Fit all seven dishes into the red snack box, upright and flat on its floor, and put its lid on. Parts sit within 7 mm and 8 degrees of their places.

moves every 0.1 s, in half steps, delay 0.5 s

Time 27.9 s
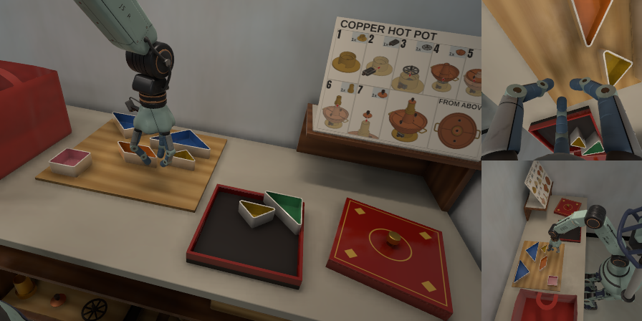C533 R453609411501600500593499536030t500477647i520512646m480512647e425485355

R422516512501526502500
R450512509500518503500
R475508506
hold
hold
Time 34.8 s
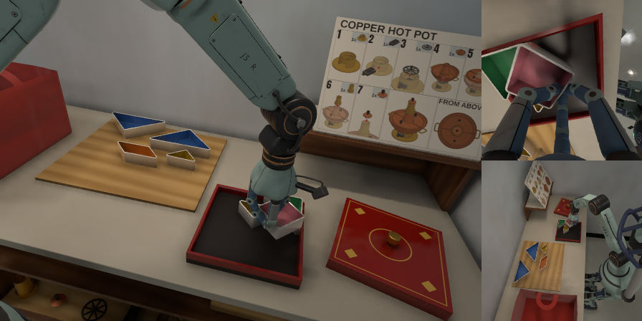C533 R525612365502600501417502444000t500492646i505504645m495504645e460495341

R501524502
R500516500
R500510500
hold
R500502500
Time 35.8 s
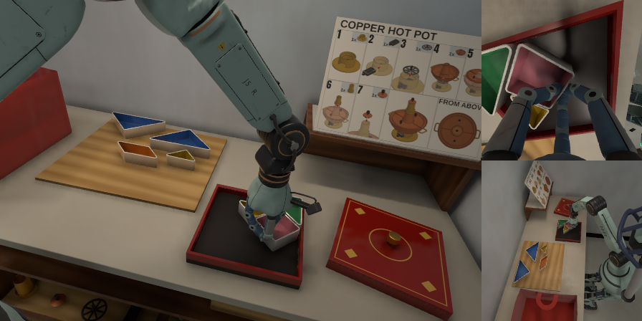C533 R525622366502600501417502444000t500492646i505504645m495504645e464500343

R500498500t500496500i503502500m497502500
R500490500t500490500i509504500m490505500
R501480502t500486499i511505500m488506500
R500468503t500490500i510505501
R495456506t500496500i507503501m493503500
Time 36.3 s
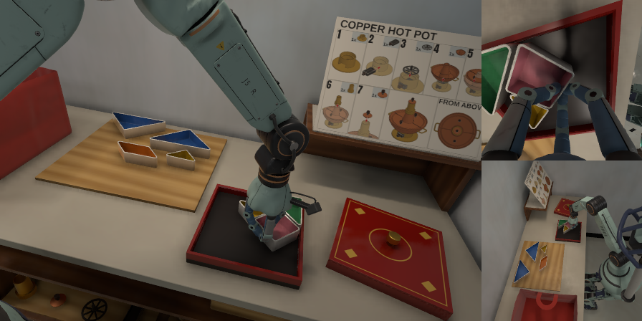C533 R525622366502600501417503444001t500490647i506505646m494505646e464500343

R483454517500494500500
R469458535498488501500
R449474556498480501500
R433488575500474500500
R423496585500472500500
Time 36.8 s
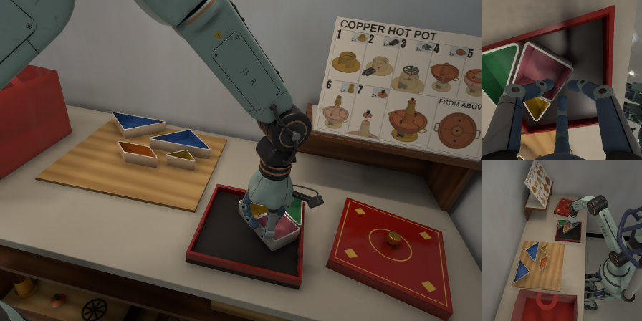C533 R525616366503600501417503444027t500476646i517511646m483511646e462498342

R420498587500472503500
R418500591500470503500
R420502590501470502500
R418506591501468502500
R420510590501470502500
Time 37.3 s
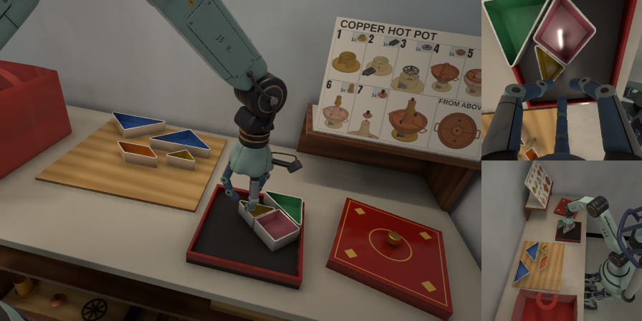C533 R512609380503600501427502431030t500477646i520511646m480512646e453492345

R418514589501470502500
R420516587501470502500
R427516583501472502500
R437516573500476500500
R453514554500482500500
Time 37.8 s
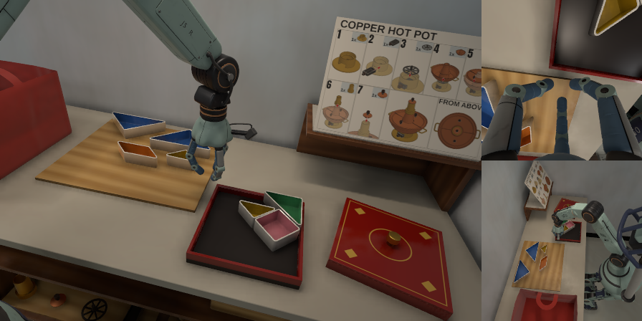C533 R490610405501600501450501413030t500477646i520511646m480512646e442492355

R469510535501488502500
R485508516
hold
hold
hold
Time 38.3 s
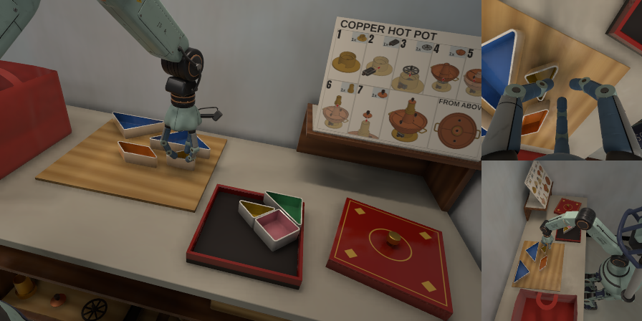C533 R470614427501600500473500404030t500477646i520511646m480512646e435498366

R500500500
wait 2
R500506500t500504500i496498500m503498500
R502514499
R502524499500498500500t500504500i496498500
R502528499t500504500i496497500m503498500
R500526500t500504500i496497500m503498500
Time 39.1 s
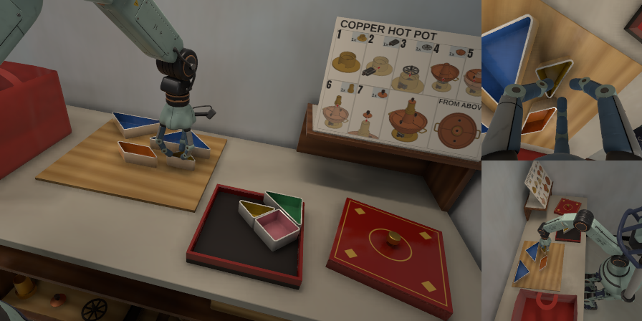C533 R467615430500600501477501403030t500477646i520511646m480512646e434500368

R500518500t500504500i496497500m503498500
R500510500t500504500i495498500m503498500
Rt500504500i495498500m503498500
Rt500504500i495498500m503498500
Rt500504500i495497500m504498500
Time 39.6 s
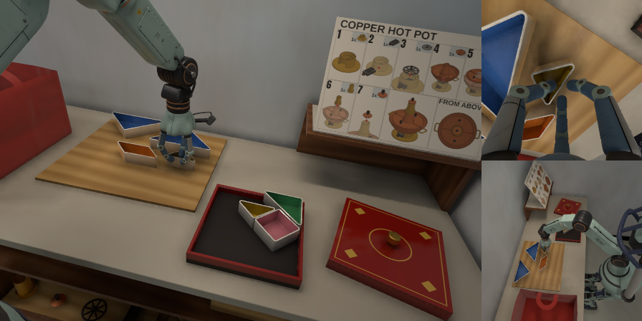C533 R468620430500600501477501403020t500482646i515509647m483510646e435502370

Rt500505500i495497500m504498500
Rt500499500i500499499m504498500
Rm504497500
Rm504497500
Rm504497500
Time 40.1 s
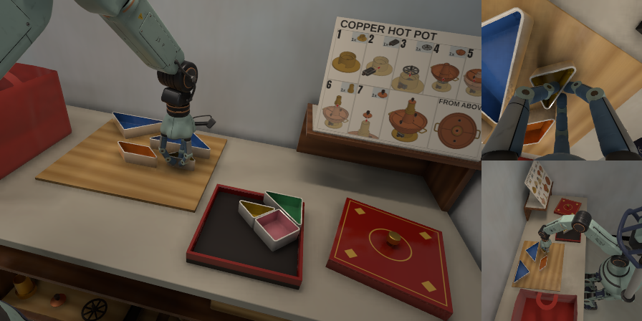C533 R468622430500600501477501403008t500488647i509506647m488507646e435504371

Rt500502499i499499499m501499499
Rt500514493i484491490m515491489
Rt500525484i471483476m528483474
Rt500531477i465480464m535480463
Rt500530478i466480465m534480464
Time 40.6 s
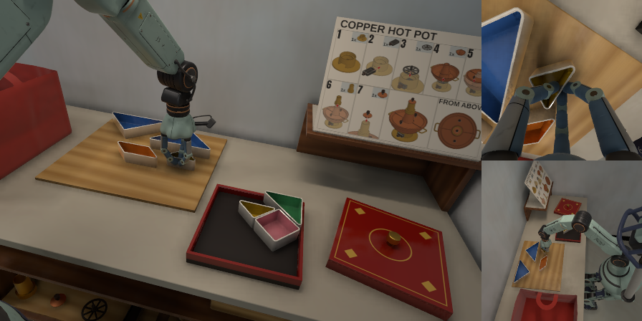C533 R467622430500600501477501403005t500487647i508505646m493505647e435504371

Rt500529479
Rm533480465
hold
hold
R500490500
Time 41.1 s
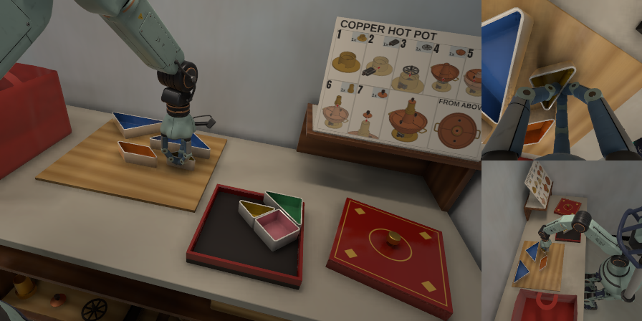C533 R468622430500600501477501403000t500491645i505503645m495503645e435504371

R500478500
R500462500
R502450499
R505446496500498500500
R512450489500492500500
R529460472500482500500
R546472452500472500500
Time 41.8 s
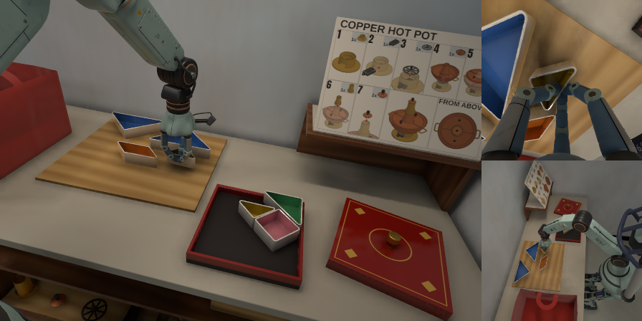C533 R467619430500600501477501403000t500491645i505503645m495503645e435503370

R570484430500458500500
R587494415500448500500
R595500406500444500500
R597500405500442500500
R596500404499442498500
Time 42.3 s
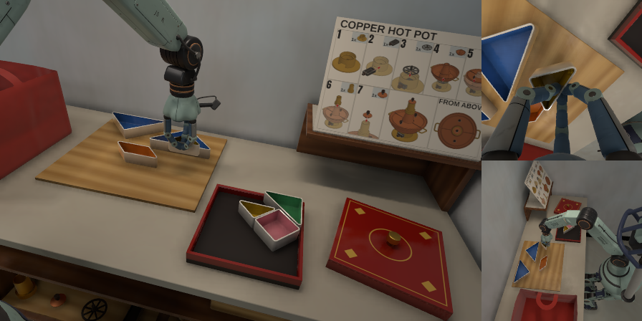C533 R472607426501600501487501401000t500491645i505503645m495503645e434496364

R597500405499442498500
R595500406499442498500
R598502404500440500500
R597504405500442500500
R598506407500442497500
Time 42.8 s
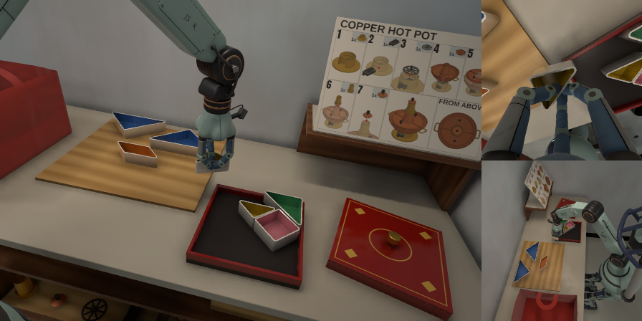C533 R496605402500600501535501406000t500491645i505503645m495503645e443492354

R595510409500442497500
R590510413499444498500
R577512425499452498500
R559512442499464498500
R537510466499478498500
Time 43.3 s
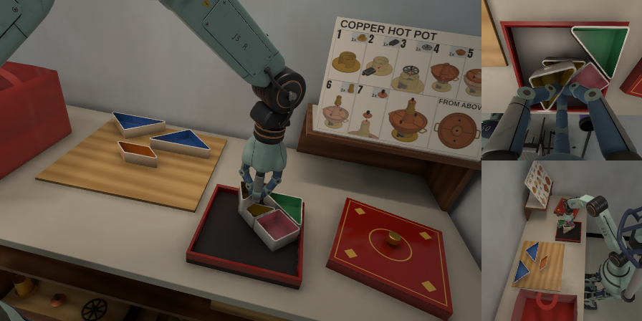C533 R523606376500600501579501438000t500491645i505503645m495503645e456494345

R517506483499490498500
R504504495499496498500
hold
hold
hold
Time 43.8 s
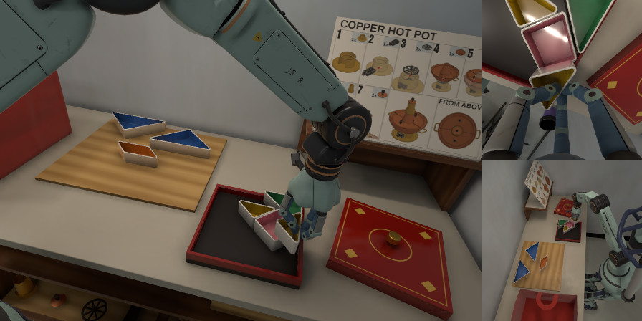C533 R543609356500600501597500476000t500491645i505503645m495503645e470502336

R500500500
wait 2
R502502499
R502506496
R502510496502498499500
R500512497
R500516497
R500522500
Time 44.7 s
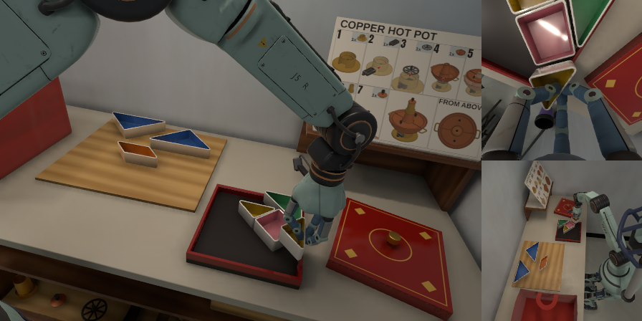C533 R545610354501600500598499479000t500491645i505503645m495503645e471503336

R500526503
R498528504
R498528501
R500524500
R501518502
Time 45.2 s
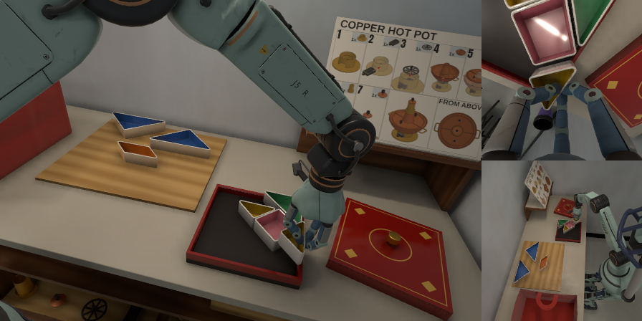C533 R545613354501600501598499480000t500491645i505503645m495503645e472504335

R500510500
R500504500
hold
hold
Rt500515491i481489485m519489485
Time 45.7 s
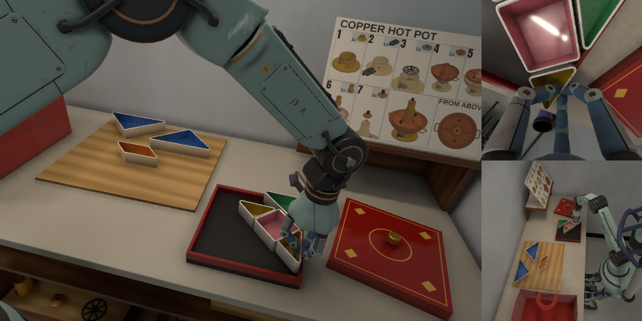C533 R545620354501600501598499480000t500491645i505503645m495503645e474508337

R503498500t500501500i499500500m501500500
Rt500498500i502501500m498501500
Rt500496500i503502500m497502500
R500492500t500490500i510505500m490506500
R497482500t500487500i511506501m488506501
R496468501t500491500i510506501m490506501
R492458506500502500500t500497500m494503501
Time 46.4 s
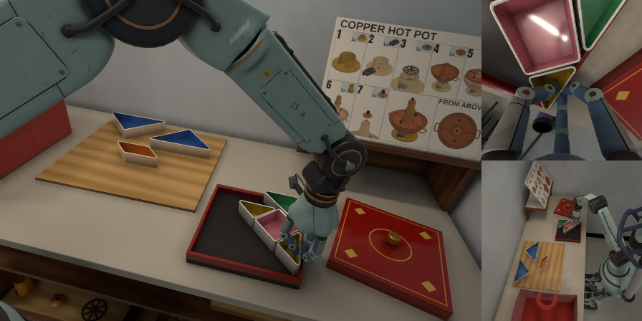C533 R545621354501600501598499480001t500489646i506504645m494504646e475509337

R480454520500504500500i503502501
R464462536498506501500t500501501
R443474558498512501500i501500500
R423486578500514500500i501500500
R410496587500516500500
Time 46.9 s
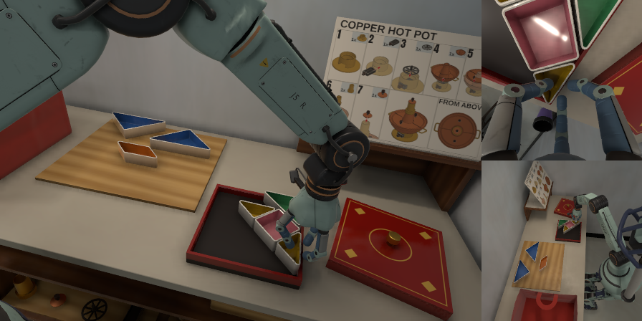C533 R545616354502600501598499480027t500476646i517510646m482510646e473506336

R408500591501518502500
R408500591501518502500
R406500592501518502500
R406500592501516502500
R406500592500516503500
